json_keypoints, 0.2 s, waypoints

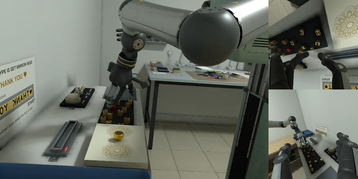R 455 -292 1124, 47 88 -7, 87 -47 -12, 126, tips 0 -75 145, 23 74 147, 0 74 147, -23 74 147. L 510 105 901, 23 -25 -94, 47 88 -11, 24, tips 0 22 145, 23 -100 132, 0 -20 147, -23 -100 132. Base. Camera 474 819 1152, -5 -96 -27, -100 3 7
{"right": {"points": [398.2, -398.1, 1132.2, 390.9, -257.8, 1132.8, 518.2, -327.2, 1114.9], "thumb": [0.0, -75.3, 145.1], "index": [23.0, 73.6, 146.7], "middle": [0.0, 73.6, 146.7], "ring": [-23.0, 73.6, 146.7]}, "left": {"points": [482.1, 134.6, 1014.5, 520.2, 124.5, 899.0, 499.4, 85.8, 904.0], "thumb": [0.0, 22.0, 144.7], "index": [23.0, -99.5, 131.9], "middle": [0.0, -19.9, 146.8], "ring": [-23.0, -99.5, 131.9]}, "base": [0.0, 0.0, 0.000]}

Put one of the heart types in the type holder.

{"right": {"points": [398.0, -397.9, 1132.3, 390.7, -257.6, 1132.7, 518.1, -327.0, 1115.1]}, "left": {"points": [482.9, 133.7, 998.8, 521.3, 123.8, 883.4, 500.1, 85.0, 888.2], "thumb": [0.0, 21.9, 144.8], "index": [23.0, -103.2, 128.2], "middle": [0.0, -20.3, 146.9], "ring": [-23.0, -103.2, 128.2]}}
